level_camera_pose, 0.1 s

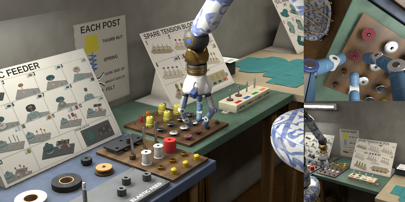R 118 528 1339, 1 100 0, -75 1 66, 34, tips 0 -25 146, 22 12 147, -22 13 147. Base. Camera 582, -1 32 95, 100 4 0
R530632585501600500425501566034t500500500i500500500m500500500 B500500500

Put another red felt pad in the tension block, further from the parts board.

R530633585501600500425501566034
